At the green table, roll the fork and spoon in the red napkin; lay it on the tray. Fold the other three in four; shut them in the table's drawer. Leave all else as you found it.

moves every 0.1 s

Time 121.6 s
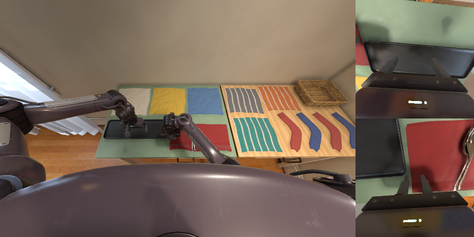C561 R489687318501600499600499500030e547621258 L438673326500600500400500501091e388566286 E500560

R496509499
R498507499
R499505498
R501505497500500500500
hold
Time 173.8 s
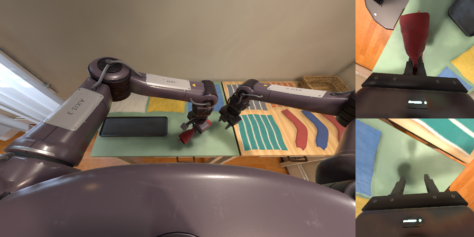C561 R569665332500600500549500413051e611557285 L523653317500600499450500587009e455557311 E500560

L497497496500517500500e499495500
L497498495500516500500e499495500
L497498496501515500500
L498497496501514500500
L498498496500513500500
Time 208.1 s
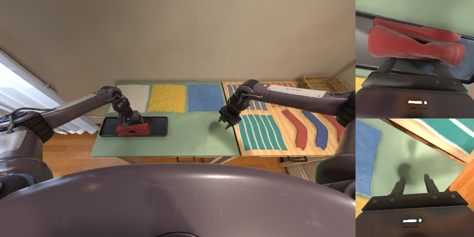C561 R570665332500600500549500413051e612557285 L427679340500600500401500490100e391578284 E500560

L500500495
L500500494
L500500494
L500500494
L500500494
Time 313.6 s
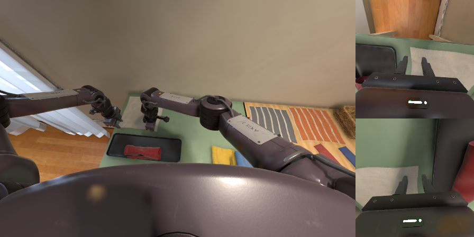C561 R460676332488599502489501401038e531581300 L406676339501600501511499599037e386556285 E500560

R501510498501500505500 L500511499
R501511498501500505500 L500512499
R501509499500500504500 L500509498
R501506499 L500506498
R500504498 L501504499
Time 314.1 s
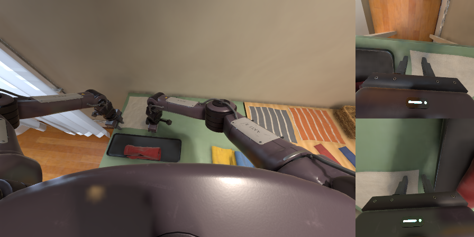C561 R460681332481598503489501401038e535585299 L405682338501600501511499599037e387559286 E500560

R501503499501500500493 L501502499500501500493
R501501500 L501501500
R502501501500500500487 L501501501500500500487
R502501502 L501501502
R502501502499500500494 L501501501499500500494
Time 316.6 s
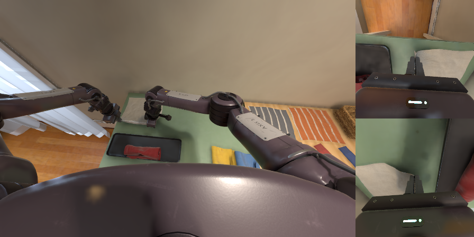C561 R460671338482598511488509401002e538580303 L406671344502600509511491599002e383555283 E500560

Re498497500 L501497500
hold
hold
R501499498
hold
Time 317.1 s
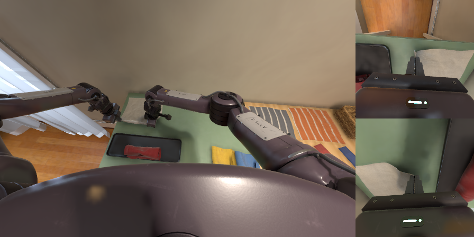C561 R460671338482598511488509401002e538580303 L406671344502600509511491599002e383554282 E500560

hold
hold
R503492500502501500500 L502492501502500500500
R505483502504501500500 L504482502504500500500
R507472505507501500500 L507472504507500500500
R508465506509501499500 L510465506509500499500
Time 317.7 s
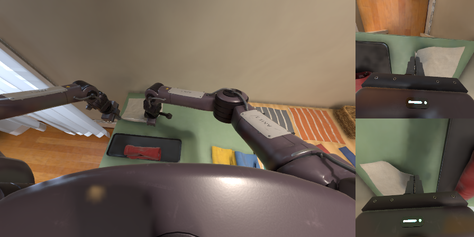C561 R462664339483597517486515402002e543577305 L407664345502599515511485598002e381552278 E500560

R510463506509502499500 L511463507509500499500
R512465507508502499500 L512464507508500499500
R514468508507502498500 L515468507508500499500
R517471508507501498500e510483506 L518471508508500499500e498492496
R521472507507501497500 L521471507507500500500
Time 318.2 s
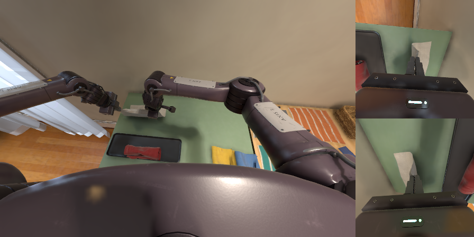C561 R468645344486594532484530406002e551569309 L415646350504595531510469594002e376547271 E500560

R525472507507501497500e514478506 L524471507507500500500
R527473507506501496500e512472506 L527474506507500499500
R529476505505501496500e513467505 L529477505506500499500
R529482502504501496500e514466504 L529481503504500500500
R530488501502501496500e513469502 L530487501503500500500
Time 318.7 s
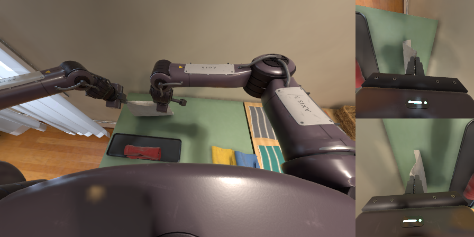C561 R483632347493590543485541410002e559553312 L429633353505591541510459590002e377544273 E500560

R532493498501500496500e514469499 L532492499
R534496496500500497500e519472497 L534496496
R538497495500500497500e523482496 L537497494
R541497495500500497500 L541497494
R544498494499500497500 L544498494
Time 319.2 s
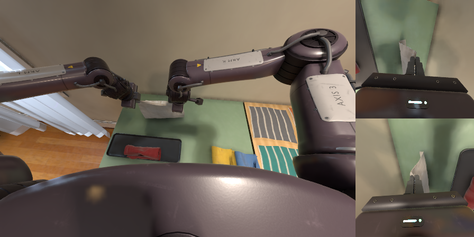C561 R502630345499590543488543410002e572541309 L449630351505590543510457590002e385542285 E500560

R544498494499500497500 L544498495
R542498495500500497500 L542497495e530496528
R539498495500500497500e529496488 L539498495
R535498495e525495488 L535498495
R529499496500500498500 L529499495
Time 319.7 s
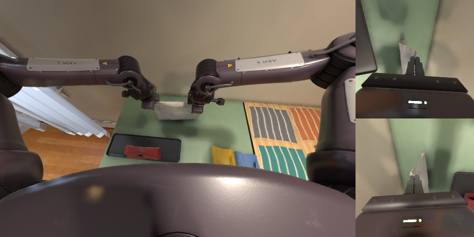C561 R524629343503591542490542410002e589539302 L470630349505590542510457590002e400541299 E500560

R521499497 L521499497
R513499497 L513499497
R506503493499501499500 L506503493499500500500
R500507488498501500500 L500507488497500500500
R498512481496500500500 L497512481495500500500
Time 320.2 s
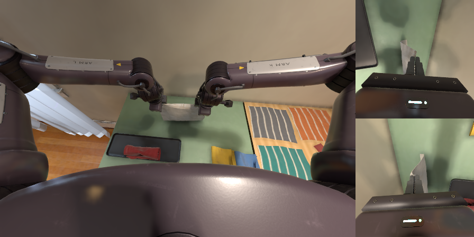C561 R531631340505591540490541409002e594540300 L477631346505591540510459591002e406542303 E500560

R498517474494500500500 L497517474494500500500
R497521469492500501500 L497521469493500501500
R497522467492500501500 L497522467492500501500
R498521468493500501500 L498521468492500501500
R497520469493500501500e498511503 L497520470493500501500e502509502
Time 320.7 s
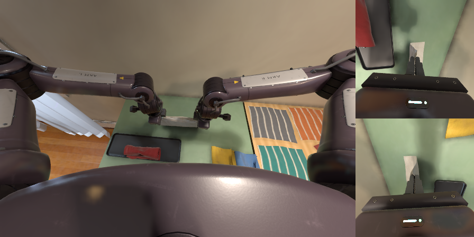C561 R529642324503596528489528405002e594546301 L475642330503596528510472595002e405547303 E500560

R497519470494500501500e496509502 L497519470494500501500e501507502
R497518471495500501500 L497518471495500500500
R497517472495500500500 L497518472496500500500
R497517473495499500500 L497517473496500501500
R498513478496500501500 L498513478495500501500
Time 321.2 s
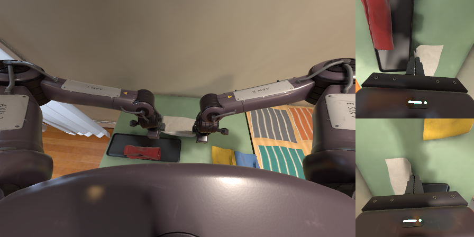C561 R528653309502598518490518402002e592553302 L474653315502598518511481598002e406553303 E500560

R498508486496500501500 L499508486495500500500
R500504497494500501500 L500504497494500500500
R501501508493500501500 L501501508493500501500
R502499517493500501500 L502500517493500501500
R503499521493500501500 L502499521493500501500
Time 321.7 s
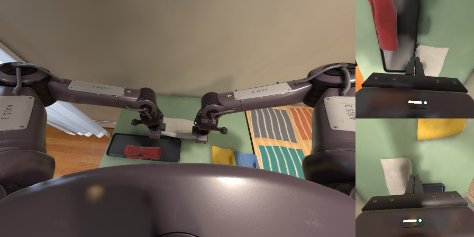C561 R528655309500600507489507401002e594554301 L474656316501600507511493599002e407554304 E500560

R502499519494500500500 L502499518495500500500
R501499514496500500500 L502498513497500500500
R500499506e498496502 L501499506
L500499501
L499499499500500500500
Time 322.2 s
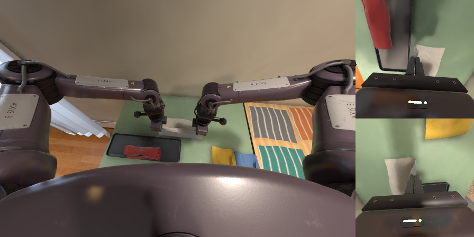C561 R528655316500600500489500401002e593553301 L475655322500600501511499599002e410554305 E500560

hold
hold
L500500499
R499500499
R499500499 L499501499
R499500500
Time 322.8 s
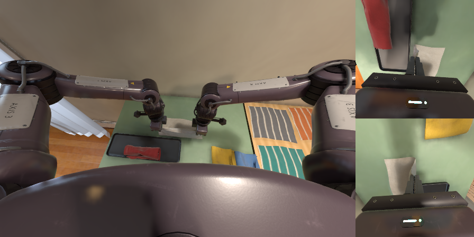C561 R528655316500600500489500401002e592553302 L474656322500600501511499599002e410554305 E500560

hold
hold
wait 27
R500500499
R501503502499500500500 L500503503498500500500
R502507506497500500500 L502508507497501500500e511502505
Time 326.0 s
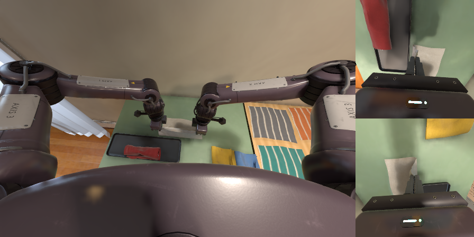C561 R528656317500600500489500401002e592553302 L474656323500600500511500599002e410555305 E500560

R503514511494501501500 L504514513495501501500
R505519515493502501500 L505518520493501501500
R506521518492502501500 L505521523492502501500
R505522519492501501500 L505522523492502500500
R505521518493501501500 L505521521492501500500
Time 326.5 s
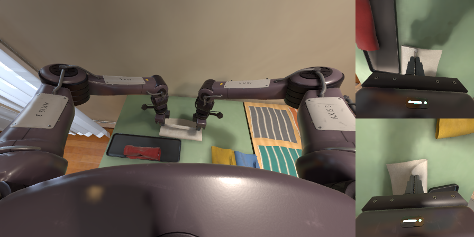C561 R531668326498599484487484402002e586559304 L477668334499599484514516598002e424560309 E500560

R504519517494501500500 L504519520493501501500
R504517516494501500500 L503517518495501501500
R504515515495500501500 L503516515496500501500
R503514514496500501500 L502515514496500501500
R503514513496501500500 L502513513496500500500
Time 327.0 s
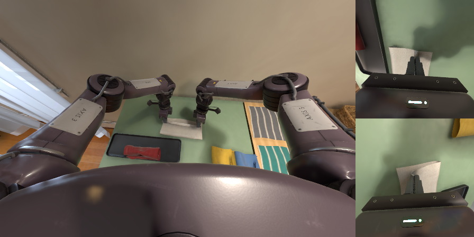C561 R533677336496596474486473405002e575566307 L479678344497596473515527595002e445569310 E500560

R503510510497501500500 L501510509497500500500
R501506506498500500500 L501505506
L501500503
hold
hold
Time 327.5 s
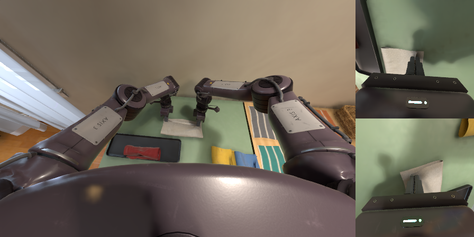C561 R534680338496596471486471405002e569569307 L480681348497596472515528595002e460575306 E500560

hold
R500500499
hold
hold
R500499498
R500499499502500499510 L497500495501500500510
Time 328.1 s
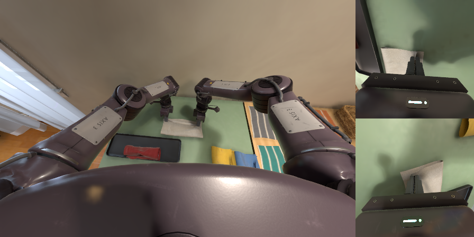C561 R534680338496596471486471405002e569569307 L480681348497596472515528595002e459575306 E500560

R500499502505500499500 L498500497504500500500
R500499503507500499521 L499498501507500499521
R500499503508500499500 L499497503508500499500e475498504
R501499504508500499532 L499498503508500499520
R500499504507500499500 L500499503507500499500
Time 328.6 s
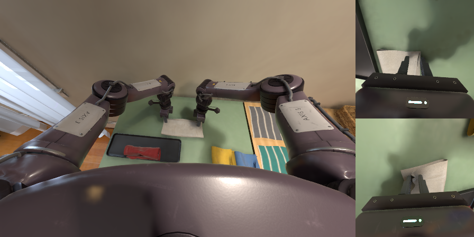C561 R534680341498599483485483403026e575567306 L480681349498599483515517597035e445573308 E500560

R500499503506500500500 L501498503506500499500
R500500502504500500500 L500498501504500499500
R500500503504500499500 L500499502504500499500
R500500506505500499500 L500500506505500500500
R501500508506500500500e500497501 L500500508506500500500
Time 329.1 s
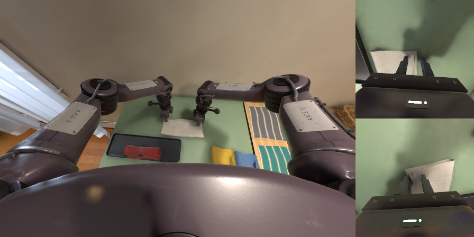C561 R534680343499600493485493401034e577566306 L481681352499600493515507599035e440572309 E500560

R501500508507500500500 L500500508507500499500
R501500507506500499500 L501501507506500499500
R500501504 L500502504
R500503502 L500503501
R501503501 L500502500
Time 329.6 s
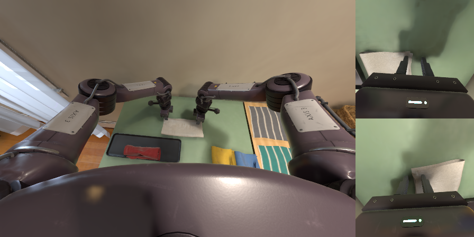C561 R535681347500600500485500401034e577566306 L481682356500600500515499599035e438572309 E500560

R500502500 L500501500
hold
R500495499 L499496498
R500487499 L499488498
R499482499 L499482498
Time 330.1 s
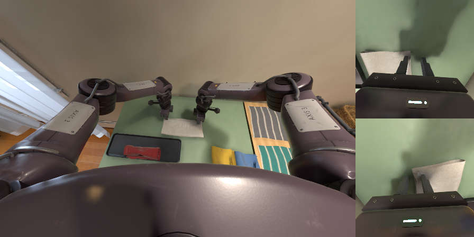C561 R535679347500600500485500401034e578565306 L481680356500600500515500599035e438571309 E500560

R499481497 L500481497
R500481497 L499481497
R500481498 L499481497
R500485498 L499485498
hold
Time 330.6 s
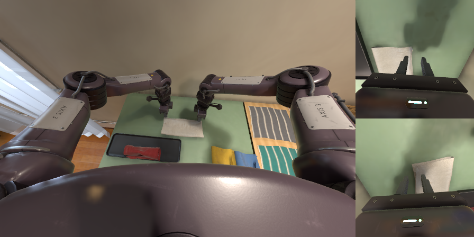C561 R535670347500600500485500401034e582559306 L481670356500600501515499599035e433566310 E500560

hold
L500499499
hold
hold
hold
R499498498 L499498498
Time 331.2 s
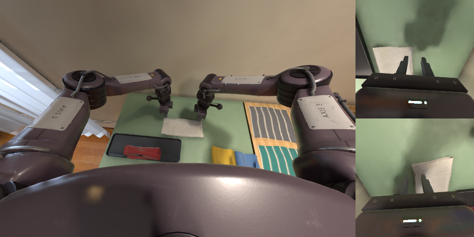C561 R535670347500600500485500401034e582559306 L481670355500600500515500599035e433566310 E500560

hold
hold
hold
R499499499500499500500 L496498498500499500500
R497498498500497500500 L492497498500497500500
R494497498500494500500 L487496498500494500500
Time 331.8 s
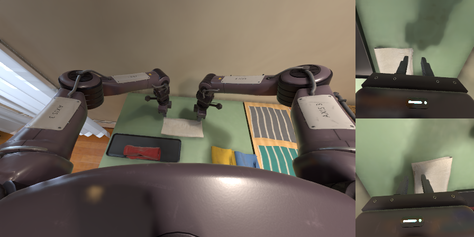C561 R534669346500600500489500401034e581559306 L478669355500600500512500599035e431565310 E500560

R491496498500491500503 L482494498500492500503
R489495497500489500500 L477492498500490500500
R487495497500487500500 L474491497500488500500
R486495497500485500500e486494505 L471491496500486500500e479494495
R484494496501484500504 L470491497500485500500
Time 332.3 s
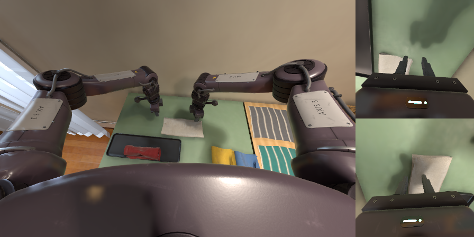C561 R527667345500600500513500401038e577557308 L465665354500600500489500599038e419563307 E500560

R483494496501484500500 L469491496500485500500
R483495496500483500500 L470491496500485500500
R483496496500483500500 L471491496500484500500
R483496497500484500500 L473492496500485500503
R484497497500485500503 L476494496500486500500
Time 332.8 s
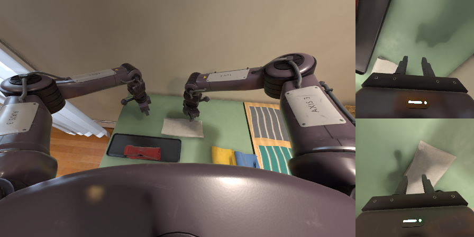C561 R517665344500600500544500410041e570554310 L449661353500600501461499592038e406561302 E500560

R485498496500485500500 L480495496500487500500
R485499496500486500500 L484496495500487500500
R484500496500486500500 L486497495500487500504
R482502495500485500500 L486497495500487500500
R480503495500485501500e477501503 L486497494500486500500
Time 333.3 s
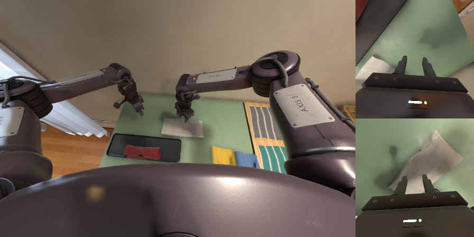C561 R508666342500600500567500426041e562554311 L440659351500600501438500579042e399561297 E500560

R478504495500484501500 L486497494500486500500
R478505495500483500500 L487497494500486500500
R478506495500484500500 L487497494500485500500e495497497
R478506495500484500503 L488498493500485501503e495498496
R478506494500484500500 L489497494500486501500
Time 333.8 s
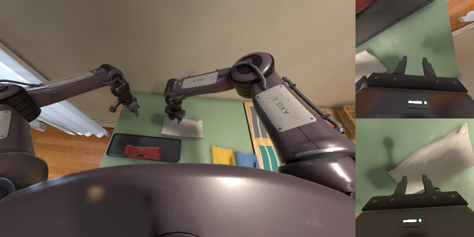C561 R495669340500600499587499451041e549555311 L432658348500600501419499558042e393560293 E500560

R478506495501484500500 L489498493500486500500
R479506495501485500500e479513495 L489498494500487500500
R481506495500486500500e482517494 L491498494500488500500
R483506495500487500500e482517494 L492498495500489500500
R484505496500489500500e482515493 L493498496500490500500
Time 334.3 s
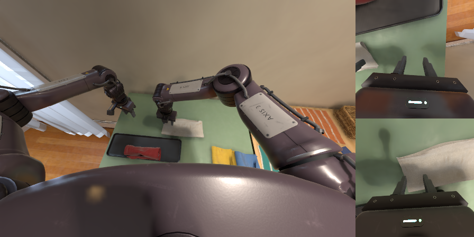C561 R484673338501600500597499477044e538561309 L426658346500600500407500537045e389561289 E500560

R487504496500491500500e486512493 L494499496500492500500
R490503497500493500503e487509494 L496498496500494500500
R493502497500495500500e491507494 L498498497500496500500
R497501498500497500500e495506495 L499499498500497500500
R499500498
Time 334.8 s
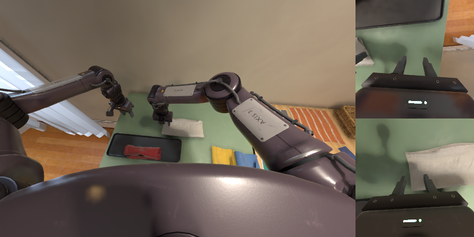C561 R479675338501600499599499487047e533565306 L424658345500600500404500528045e388561287 E500560

hold
L501498499
hold
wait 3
R502499499
R503499499 L502499499
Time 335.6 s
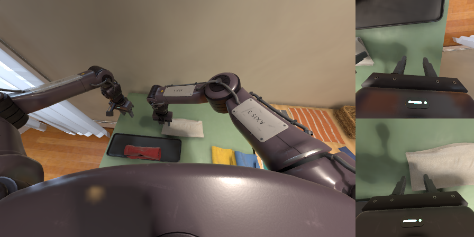C561 R479675338501600499599499487047e533566306 L424657345500600500404500528045e388561287 E500560

R503499499
hold
hold
R500504498
R500509498
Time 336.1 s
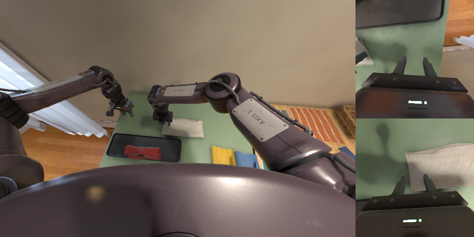C561 R479676338501600499599499487047e533566306 L425657345500600500404500528045e388561287 E500560

R500513497
R500513498e494516493
R500510498e495515493
R502507498
R502504498
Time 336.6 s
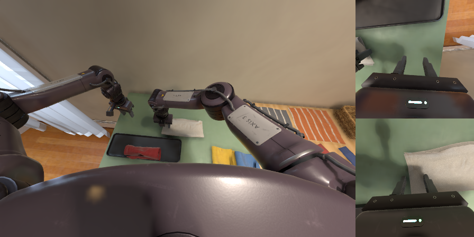C561 R479682337501600499599499487047e531572303 L425657345500600500404500528045e388561287 E500560

R501503499501500501491
R503502499
R504502499500500500483
R505502499
R504502498500499501493
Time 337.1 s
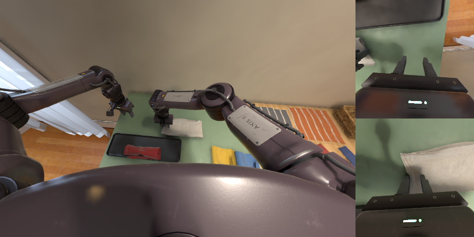C561 R480682338502600500599498487030e531572304 L424657345500600500404500528045e388561287 E500560

R506502498
R505502498500500501497
R505502498
hold
hold
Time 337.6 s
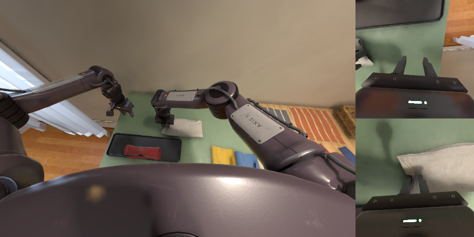C561 R481682337501600500599499488021e534572305 L425657345500600500404500528045e388561287 E500560

R504502498500500500494
R506502498500500500490
R506502498500500500494
R506502498500500500494
R507502497500500500495
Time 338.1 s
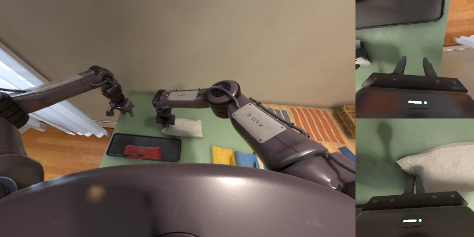C561 R482682337501600500599499488005e536571306 L425657345500600500404500528045e388561287 E500560

R507503498
hold
R505501498
R507496498500500500490
R509490498501500501500
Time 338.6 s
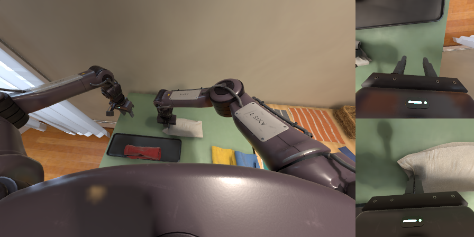C561 R484681337500600500599500488002e539570307 L425657345500600500404500528045e388561287 E500560

R512481498502500502500
R515474497502500502500
R517472497502500503500
R518475497502500504500
R522479497502500505500
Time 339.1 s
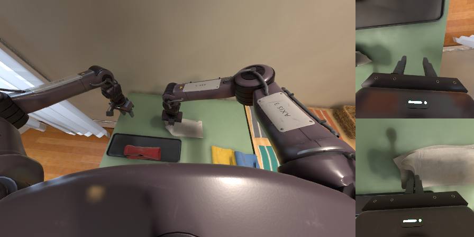C561 R492669336495600504599505488002e555562311 L424657345500600500404500528045e388561287 E500560

R525482497502500506500
R528485497502499508500
R528487496503499509500e546489492
R523489496502500507500
R516492497501500505500
